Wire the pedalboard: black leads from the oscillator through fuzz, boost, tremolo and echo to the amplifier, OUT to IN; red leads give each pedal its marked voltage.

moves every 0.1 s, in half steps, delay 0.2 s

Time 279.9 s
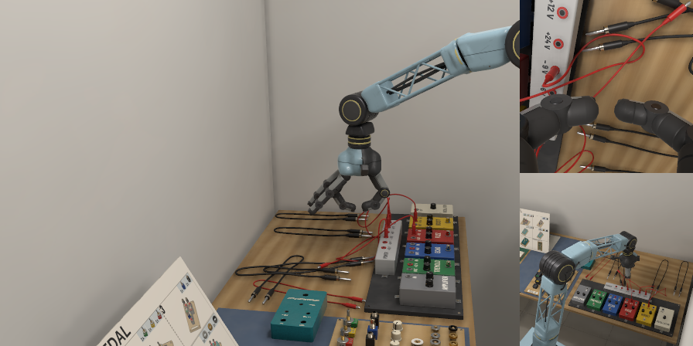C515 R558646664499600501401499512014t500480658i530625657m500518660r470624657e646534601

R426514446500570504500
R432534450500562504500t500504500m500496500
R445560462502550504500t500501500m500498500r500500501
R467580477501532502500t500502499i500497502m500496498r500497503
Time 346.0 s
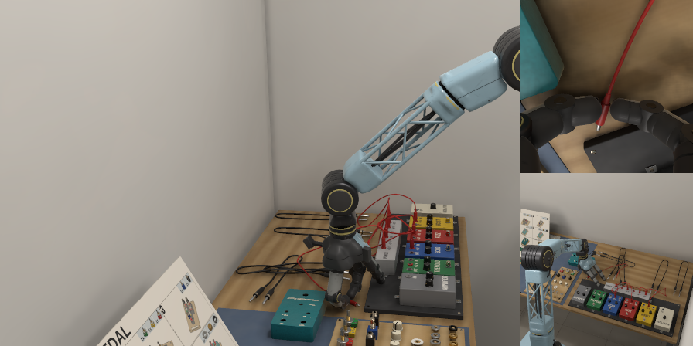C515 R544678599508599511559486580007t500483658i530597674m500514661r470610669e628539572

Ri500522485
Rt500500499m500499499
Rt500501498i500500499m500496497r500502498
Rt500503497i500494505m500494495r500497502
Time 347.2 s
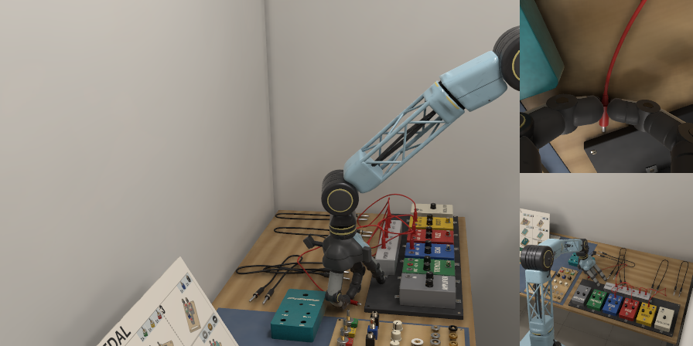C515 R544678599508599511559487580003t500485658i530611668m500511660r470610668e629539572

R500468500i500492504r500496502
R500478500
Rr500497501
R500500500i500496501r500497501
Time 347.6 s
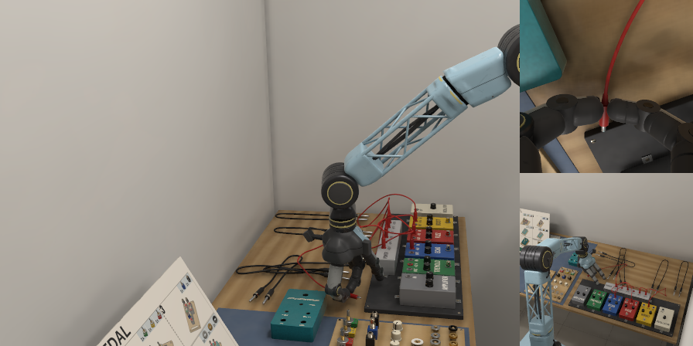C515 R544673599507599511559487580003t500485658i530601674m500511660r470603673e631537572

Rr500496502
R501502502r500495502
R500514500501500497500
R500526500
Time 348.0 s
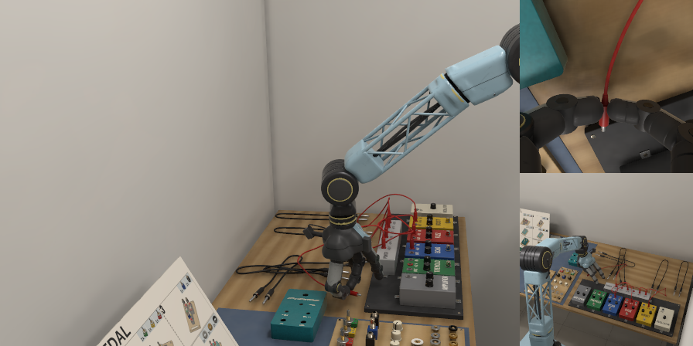C515 R544672599507599511559487580003t500485658i530594676m500511660r470598675e632537572

R500528500
R503520501m500496498
R500512500t500501499m500499499
R500512500t500499500m500501500
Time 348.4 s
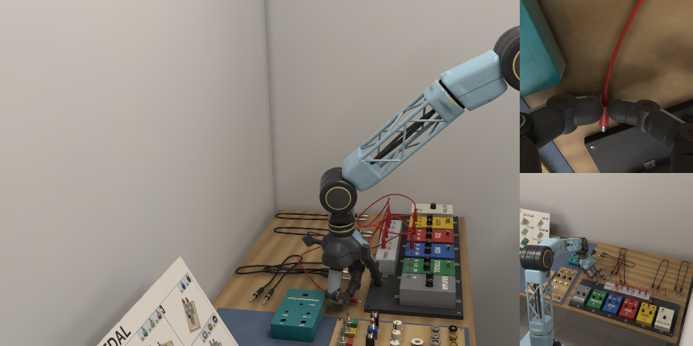C515 R544676599509599512559485580003t500485658i530594676m500511660r470596675e629539572

hold
R504508500t500501499i500530481m500499499r500526483
Rt500503499i500527484m500495498r500523485
Rt500504498i500515492m500494497r500511493
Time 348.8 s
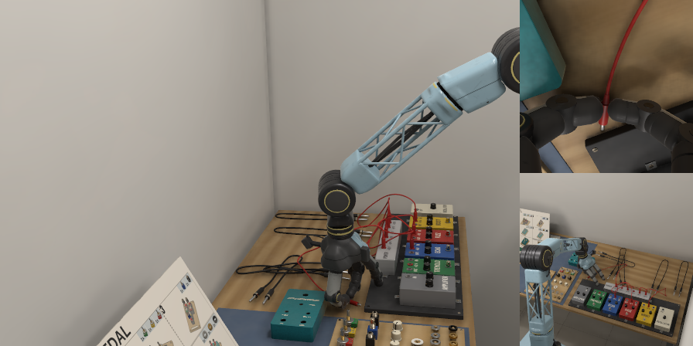C515 R544677598510599513559483579004t500484658i530595676m500511660r470599674e627540571

Ri500494504r500494504
Rt500504498i500492506m500494497
Ri500492505r500492505
R500498500i500492505r500492505
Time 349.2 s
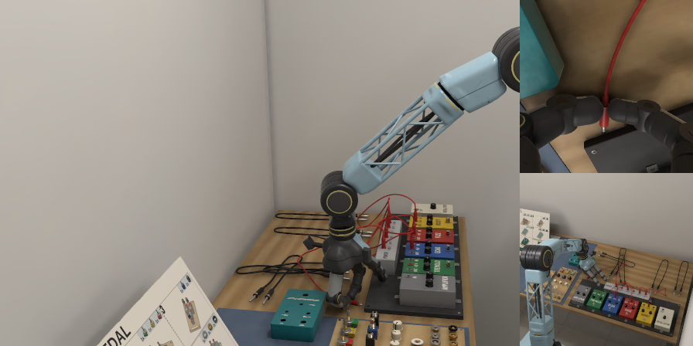C515 R545678598509599512559485580003t500485658i530613666m500511660r470614665e628539571

R500492500i500492505r500492505
R500484500i500492505r500492505
R500474500i500492504r500492505
R500468500r500492504
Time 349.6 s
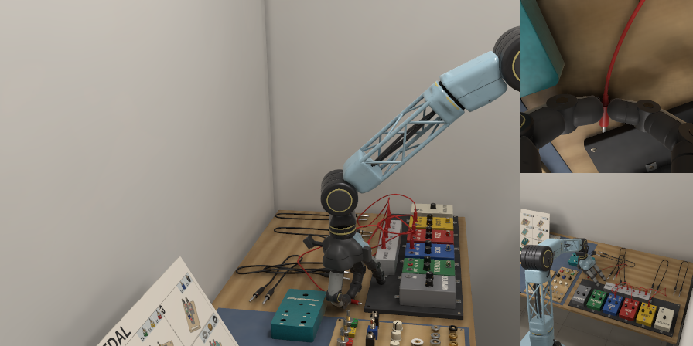C515 R545677598509599512559485580003t500485658i530604672m500511660r470605671e628539572

R500478500
R500492500i500496502
Rr500497501
hold
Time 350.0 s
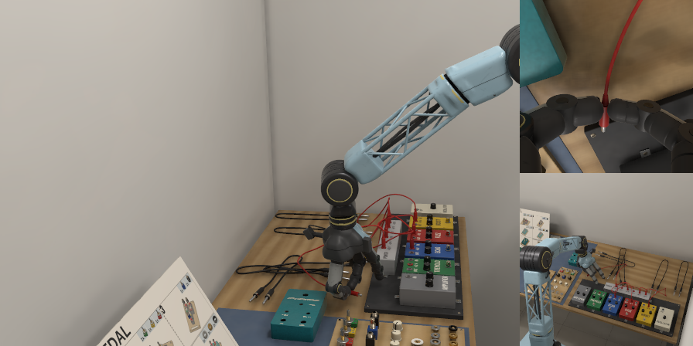C515 R545672598508599511559486580003t500485658i530597675m500511660r470597675e631537571

R503498501
R507480501
R516458502503496501500
R530450498509486511500
R542458496516474524500e601452499
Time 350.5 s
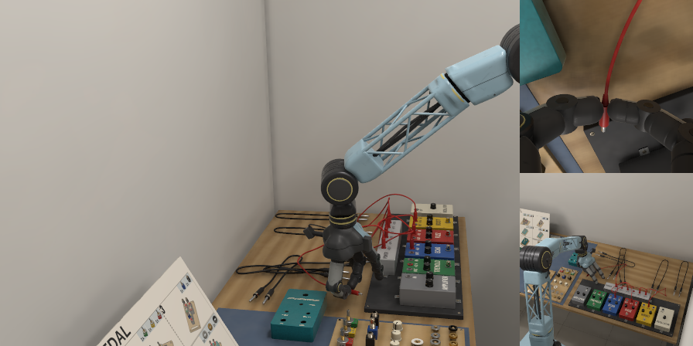C515 R545671598509599511559486580003t500485658i530595677m500511660r470594676e632537571

R544472497519468531500e612452503
R539488501520466533500e605462502
R538500497519464535500e597470505
R540504497515466535500e588476504
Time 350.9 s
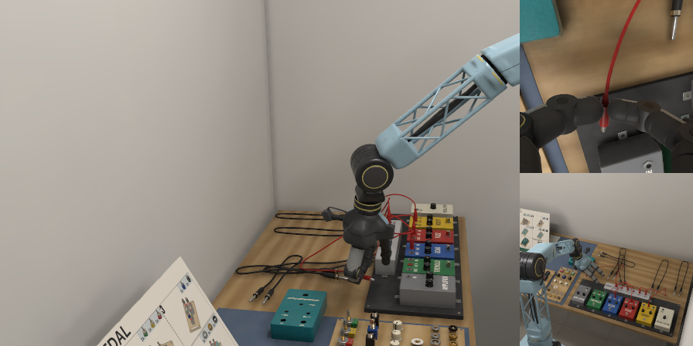C515 R553662599491597522547485587003t500485658i530595677m500511660r470594676e652527571

R542512496509474527500e565484501
R539520490505484517500e541492500
R533514491
R526504494501498502500
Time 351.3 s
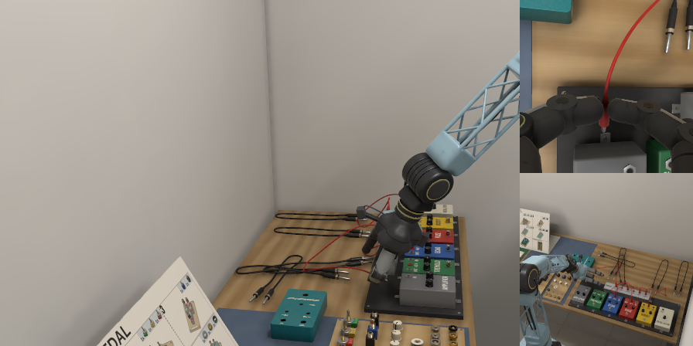C515 R560663598462589526528484595003t500485658i530595677m500511660r470594676e670522572

R516496496
R507492497
R506490498
R506490498
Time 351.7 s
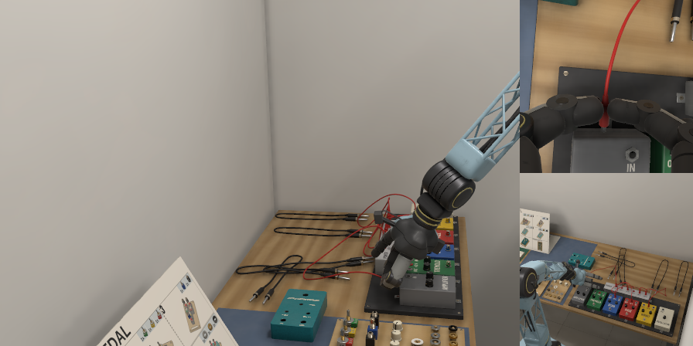C515 R566664597458587526526484595003t500485658i530595677m500511660r470594676e675521572

R508490499498502490500
R506492500496504480500
R500496500491506469500
R498498501489508459500
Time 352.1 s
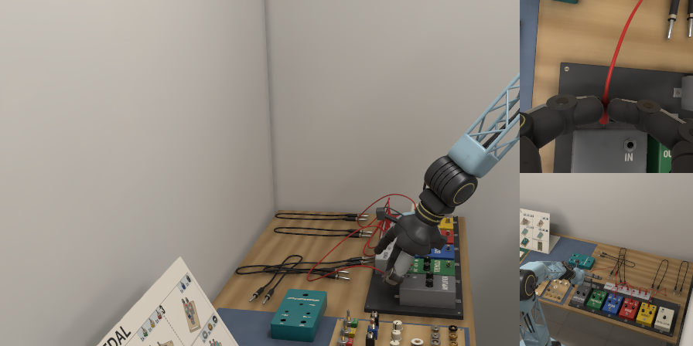C515 R568662596461588526526484595003t500485658i530595677m500511660r470594676e677521572

R496500500486508452500
R496500500486508450500
R496500502486508450500
R496502502486508450500e399534522
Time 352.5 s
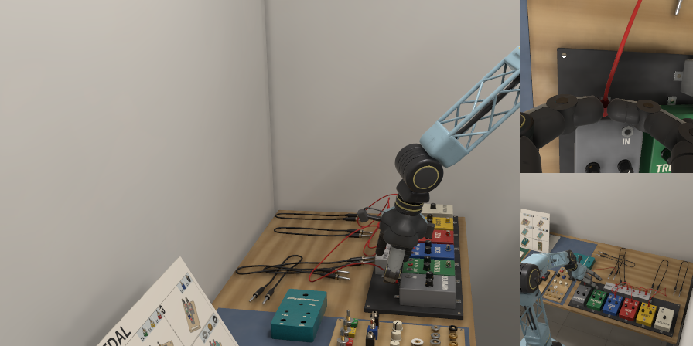C515 R568661596488597520526483595003t500485658i530595677m500511660r470594676e667523573

R496502502486508450500
R497504503486508452500
R496502502492506464500
R499502503
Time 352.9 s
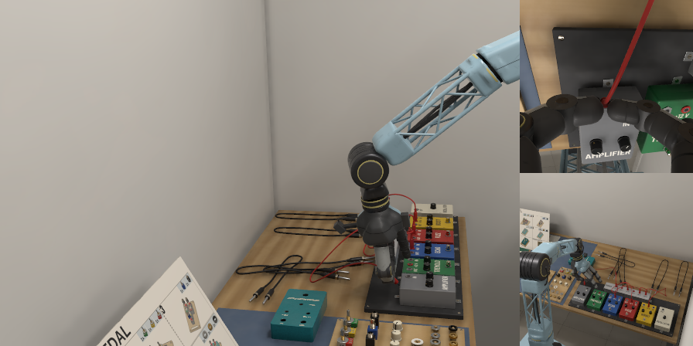C515 R568661596525596509526484595003t500485658i530595677m500511660r470594676e646530577

hold
hold
hold
R500500500
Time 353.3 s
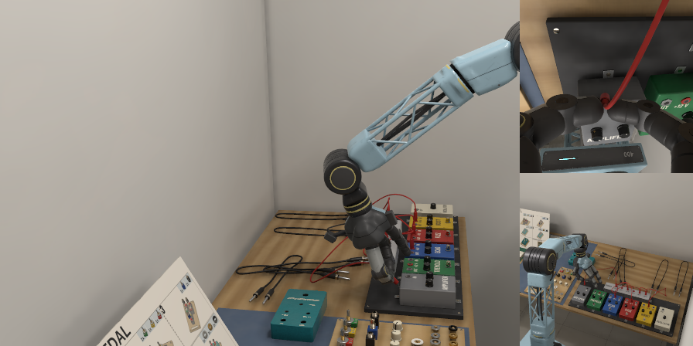C515 R568661596540592505526484595003t500485658i530595677m500511660r470594676e636535579

hold
hold
R496494502499490503500t500505497i500502499m500492495r500503499
R493486503498478505500t500510494i500506497m500485491r500506497
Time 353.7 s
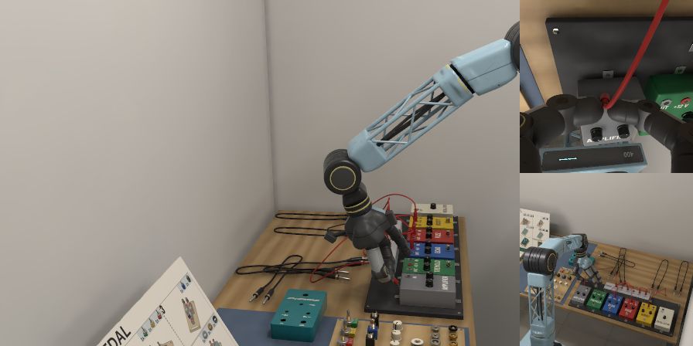C515 R568661596540591505526484595003t500485658i530595677m500511660r470594676e636535579

R491474504498462512500t500514492i500504498m500478486r500504498
R489464505497448514500t500514491i500501499r500501500
R494458507496442517500t500515491i500498501r500498501
R500460511494442516500i500497501m500478485r500497502
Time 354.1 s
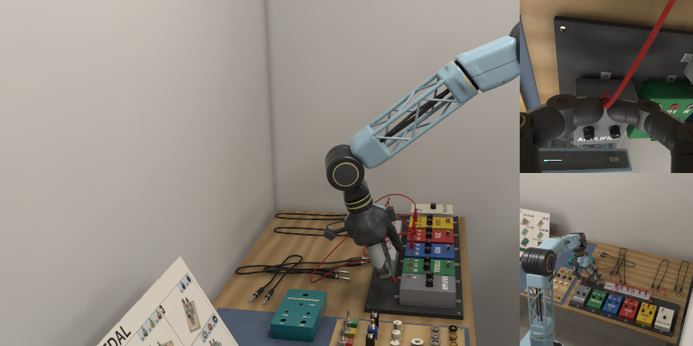C515 R567658596535593510511486598002t500485658i530598675m500511660r470599674e640533578

R509464516491442515500t500516490r500497501
R513472521491442515500
R518480527488444514500
R521486530488444512500
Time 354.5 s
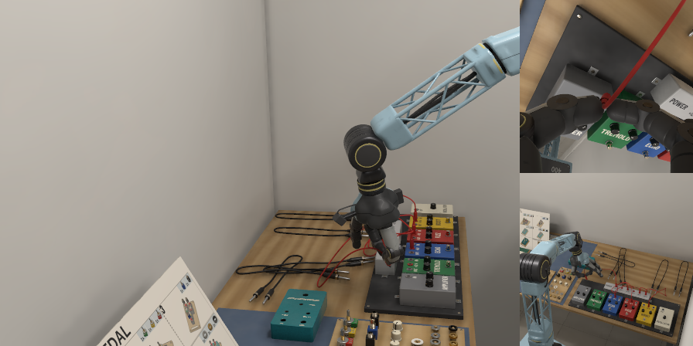C515 R566650599518597516468490594002t500485659i530596676m500510660r470596676e654527578

R521494535487446510500
R523498536488448507500
R522498536487450505500
R523498534487450505500
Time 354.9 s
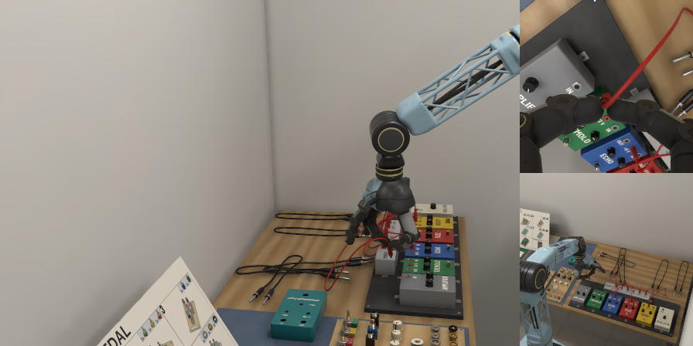C515 R570647605503599511433494574002t500485659i530595676m500511660r470595676e667523578

R523500536486450504500
R524502538486450502500
R522508538485452500500
R522518536486454497500
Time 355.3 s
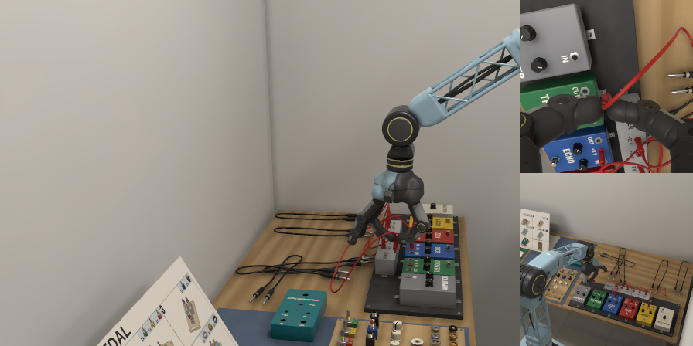C515 R575647612496600500410497543002t500485659i530595676m500511660r470595676e673522580

R520528533488464498500
R516534522493482499500
R511530511
R504516505502500499500
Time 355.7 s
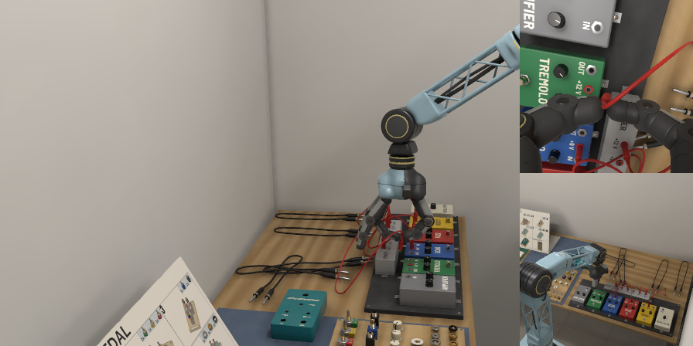C515 R579651620499599488401500512002t500485659i530595676m500511660r470595676e670523585

hold
hold
hold
R502504499492484497500
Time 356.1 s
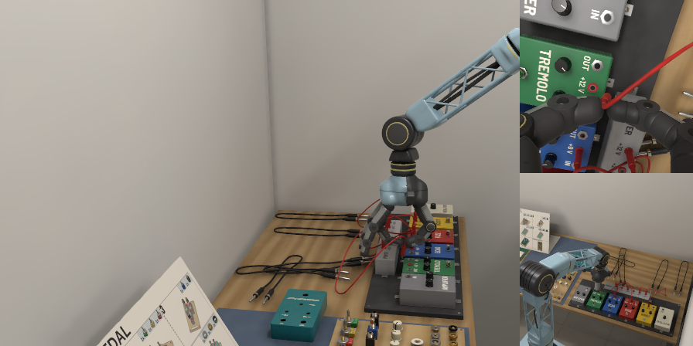C515 R581655621499599488400500509002t500485659i530595676m500511660r470595676e668524587

R506506498484468492500
R504510500482464488500
R506508500485466489500
R504504498491480493500
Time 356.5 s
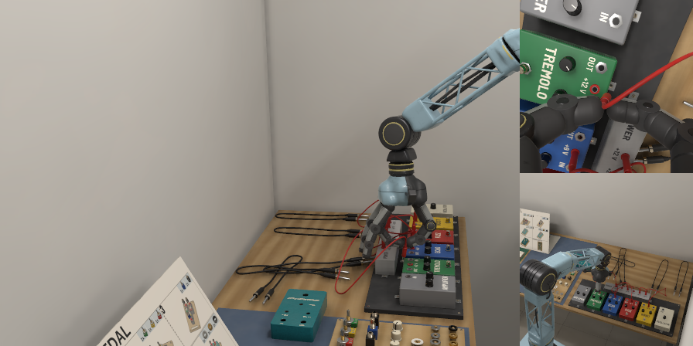C515 R581655621504598482400503498002t500485659i530595676m500511660r470595676e665525589

R502502499497494497500
hold
R500500500
hold
